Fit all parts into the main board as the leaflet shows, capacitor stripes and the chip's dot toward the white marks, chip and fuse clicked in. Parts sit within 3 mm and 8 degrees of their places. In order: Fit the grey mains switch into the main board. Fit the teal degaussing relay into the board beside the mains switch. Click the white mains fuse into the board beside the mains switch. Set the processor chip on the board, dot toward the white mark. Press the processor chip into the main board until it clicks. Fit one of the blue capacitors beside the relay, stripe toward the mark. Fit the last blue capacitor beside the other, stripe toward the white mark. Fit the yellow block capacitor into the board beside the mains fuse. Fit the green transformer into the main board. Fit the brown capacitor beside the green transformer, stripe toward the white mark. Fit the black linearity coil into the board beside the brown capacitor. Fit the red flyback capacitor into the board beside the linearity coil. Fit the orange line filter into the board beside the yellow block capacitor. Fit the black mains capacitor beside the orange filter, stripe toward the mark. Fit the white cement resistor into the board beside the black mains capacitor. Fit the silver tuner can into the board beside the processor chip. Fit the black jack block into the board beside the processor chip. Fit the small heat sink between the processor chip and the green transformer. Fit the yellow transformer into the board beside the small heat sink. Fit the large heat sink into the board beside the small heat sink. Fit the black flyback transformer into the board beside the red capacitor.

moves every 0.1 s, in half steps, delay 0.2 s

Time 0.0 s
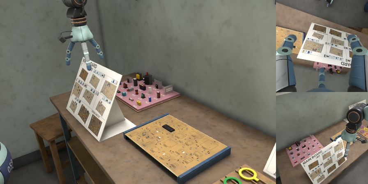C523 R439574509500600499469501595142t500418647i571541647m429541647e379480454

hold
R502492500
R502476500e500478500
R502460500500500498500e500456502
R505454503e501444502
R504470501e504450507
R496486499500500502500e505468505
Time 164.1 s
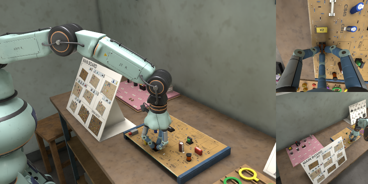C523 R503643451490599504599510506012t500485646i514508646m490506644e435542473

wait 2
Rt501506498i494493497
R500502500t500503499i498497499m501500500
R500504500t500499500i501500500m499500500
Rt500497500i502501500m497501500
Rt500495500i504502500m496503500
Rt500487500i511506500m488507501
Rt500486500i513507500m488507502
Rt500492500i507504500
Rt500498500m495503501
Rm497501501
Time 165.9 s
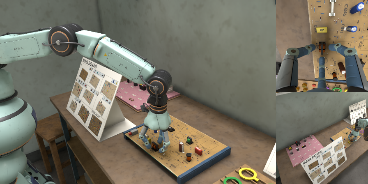C523 R503643451490599504599510506042t500471647i526515646m475514647e435542473

R491450563502494496500
R487462588502492496500
R486478600502492496500
R486490607502492496500
R486494609502490496500
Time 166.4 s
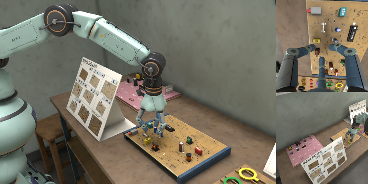C523 R501631466492600504599507511042t500471647i526515646m475514647e433526480

R486496607502490496500
R486496609503492495500
R486498609503492495500
R486500609502490496500
R486500609502490496500
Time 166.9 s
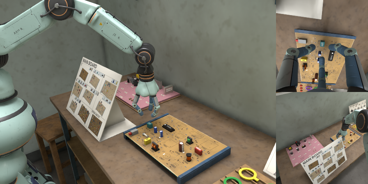C523 R497630496497600505598502519042t500471647i526515646m475514647e430515495

R486500607503492495500
R486500607503492495500
R486500607502490496500
R486500609502490496500
R486500609503492495500
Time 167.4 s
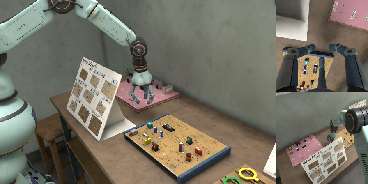C523 R494630525501600506596498528042t500471647i526515646m475514647e427511511

R485500606503492495500
R486500609501492494500
R486500607500492496500
R486500607502490496500
R486500609503490495500
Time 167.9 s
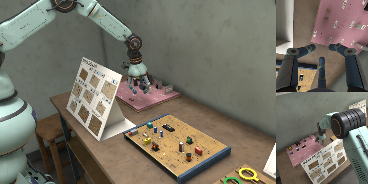C523 R490630555505600506593493535042t500471647i526515646m475514647e424512526

R486500609501490494500
R486500609501492494500
R486500609501492494500
R486500607503490495500
R486502609503490495500
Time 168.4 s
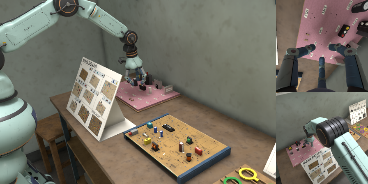C523 R486630585509599507590489543042t500471647i526515646m475514647e420517541

R486504607500492496500
R486504607500492496500
R487508597501492494500
R487514583501494494500
R494522553502496496500
